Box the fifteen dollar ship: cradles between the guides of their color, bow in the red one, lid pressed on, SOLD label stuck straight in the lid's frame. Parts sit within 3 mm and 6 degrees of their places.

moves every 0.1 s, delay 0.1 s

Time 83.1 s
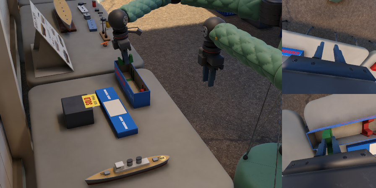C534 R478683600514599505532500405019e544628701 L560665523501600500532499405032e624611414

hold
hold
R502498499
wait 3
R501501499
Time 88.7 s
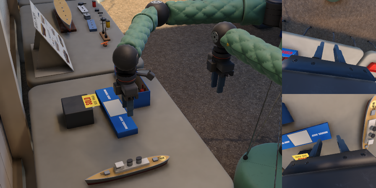C534 R484678490501600500534500406048e517627612 L567665512500600500532500405032e633611406

R505502438e508505430
R505501439e512505432
R505501441499499501500e515502433
R504504445
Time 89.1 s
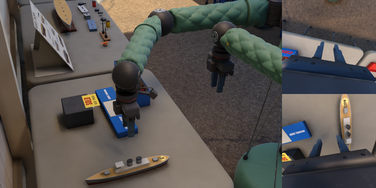C534 R486680462501600500535500406048e521627584 L567665512500600500532500405032e633611406

R503507456
R503510468
R501510483
R501507495
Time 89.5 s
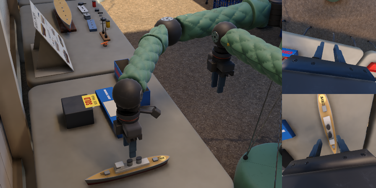C534 R487684447500600500535500406048e526629568 L567665512500600501532501405032e633611406

R500503500
R500499501
hold
hold
hold
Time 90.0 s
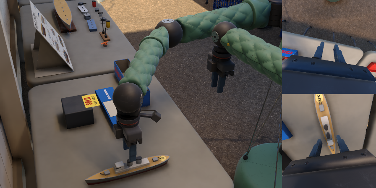C534 R487685447500600500535500406048e526630568 L567665512500600501532501405032e633611406

hold
R501498502
R500498503 L500498502
hold
hold
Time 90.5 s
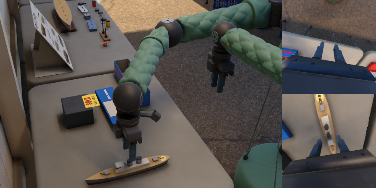C534 R486685447500600500535500406048e526630569 L567665512500600501532501405032e633611406

hold
R501508502
R502519503500500499500
R501527503e505517491
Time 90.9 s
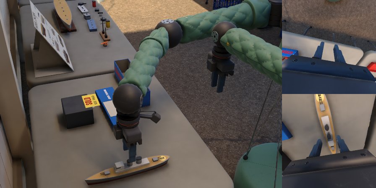C534 R487690448500600500535500406048e526633569 L567665512500600501532501405032e633611406

R501528502e505516491
R501520502
R501512501 L501499501
R501503501
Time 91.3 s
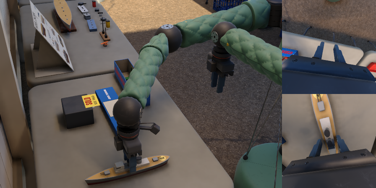C534 R486699448501600500535500406048e527637569 L567665512500600501532501405032e633611406

hold
hold
R500498501500500500474
hold
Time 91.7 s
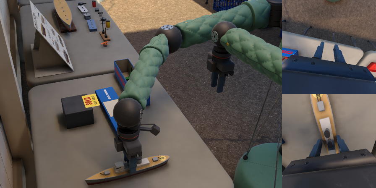C534 R486700448501600500535500406047e527637569 L567665512500600501532501405032e633611406

hold
hold
hold
R501498501500500500495
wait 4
R502498500
hold
hold
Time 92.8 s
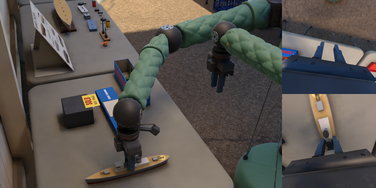C534 R487700448501600500535500406025e527637569 L567665512500600501532501405032e633611406

hold
R501491501
R501482502
R500470505500498500500
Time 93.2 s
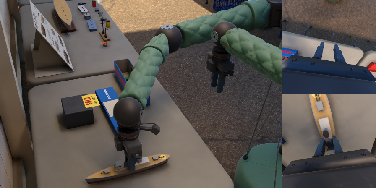C534 R487697448501600500535500406025e526636569 L567665512500600501532501405032e633611406

R500462510500497500500
R500463522500493500500e494486513
R500472535500489500500e490489527
R499481549500485500500e487496540
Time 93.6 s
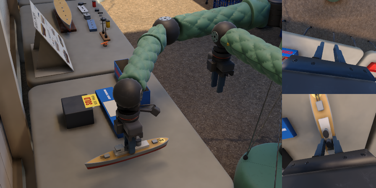C534 R487683457500600500545500410025e523628579 L567665512500600501532501405032e633611406

R499489558500482500500e487501550
R499494562500480499500e489504553
R499494562501480499500e492502552
R500495560501480499500e495504551 Le500504499
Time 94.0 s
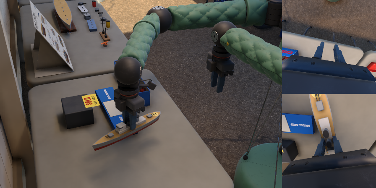C534 R486679483500600500568500427025e517627605 L567665513500600500532500405032e633612406

R500495560500480499500e498505553
R499493562500480500500e500500554
R500496561501480500500
R500494561501480500500
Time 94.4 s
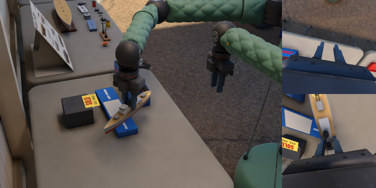C534 R485678509500600500587500451025e517627632 L567665513500600500532500405032e633611406

R500493560501480499500
R500494561501480499500e509500548
R500495560500480500500e512500549
R500494561500480500500e514499549
